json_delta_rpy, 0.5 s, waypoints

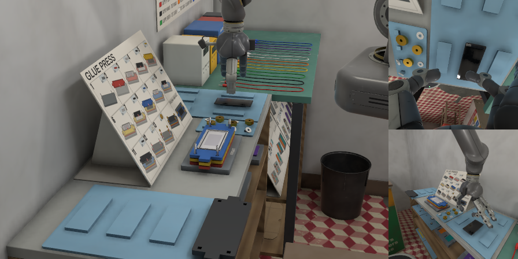R 572 -174 76, -1 3 -100, 43 -90 -3, 50, tips 0 -38 160, 30 124 157, 0 35 162, -30 125 157. Base. Camera -162 1225 616, 49 -78 -39, -85 -52 -1

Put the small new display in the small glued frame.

{"arm": {"position": {"x": 16.8, "y": -45.1, "z": -22.8}, "rotation": {"roll": -0.5, "pitch": -0.2, "yaw": -7.6}, "thumb": {"thumb_x": 0.0, "thumb_y": 0.1, "thumb_z": 0.1}, "index": {"index_x": 0.0, "index_y": 0.1, "index_z": -0.1}, "middle": {"middle_x": 0.0, "middle_y": 0.3, "middle_z": 0.1}, "ring": {"ring_x": 0.0, "ring_y": 0.0, "ring_z": 0.2}}, "base": {"forward": 0.2, "left": 0.0, "turn_left": 0.0}}
